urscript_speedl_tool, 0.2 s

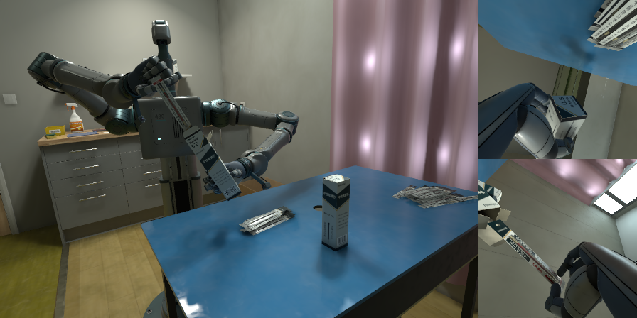R -166 -32 581, 27 12 -96, 90 -38 20, 0, tips 17 32 105, 18 61 105, 7 32 73, -8 29 66, -17 31 58. L -53 210 650, -3 -37 -93, 87 -47 16, 38, tips 16 -18 123, 21 -71 123, 4 -70 123, -12 -70 120, -28 -68 108. Camera 357, -1 23 97, 100 6 0

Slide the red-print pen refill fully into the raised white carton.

speedl(in_tool([0.004, 0.025, 0.012, -0.02, -0.02, 0.06]), a=5) # right
rq_move(255) # right
set_thumb([0.000, 0.000, 0.000]) # right
set_index([0.000, 0.000, 0.000]) # right
set_middle([0.000, 0.000, 0.000]) # right
set_ring([0.000, 0.000, 0.000]) # right
set_little([0.000, 0.000, 0.000]) # right
speedl(in_tool([0.000, 0.000, 0.000, 0.00, 0.00, 0.00]), a=5) # left
rq_move(193) # left
set_thumb([0.000, 0.000, 0.000]) # left
set_index([0.000, 0.000, 0.000]) # left
set_middle([0.000, 0.000, 0.000]) # left
set_ring([0.000, 0.000, 0.000]) # left
set_little([0.000, 0.000, 0.000]) # left
